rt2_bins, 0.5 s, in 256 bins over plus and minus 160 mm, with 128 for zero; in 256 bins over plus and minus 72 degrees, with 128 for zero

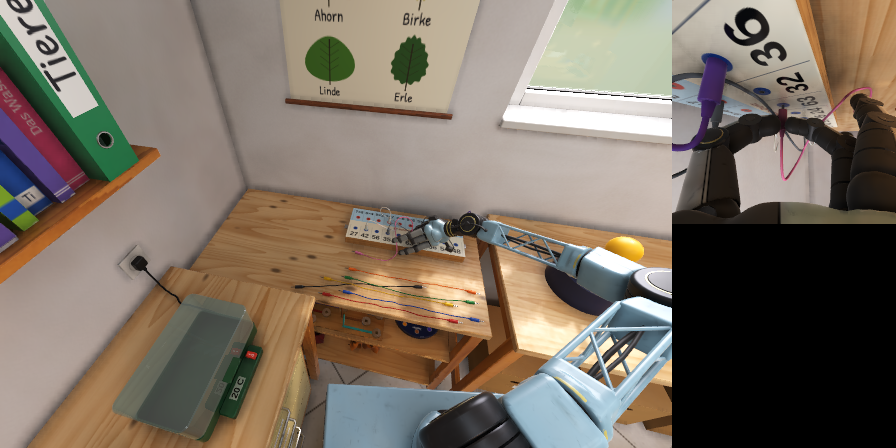R 821 -75 65, 45 58 -68, -77 63 2, 4, tips 0 -16 159, 30 95 176, 0 11 161, -30 96 176. Base. Camera 21 207 932, 70 4 -72, 5 -100 0

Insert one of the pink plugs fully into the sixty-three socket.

0 128 128 128 128 128 128 246 128 115 136 128 128 128 128 147 141 128 128 128 128 128 128
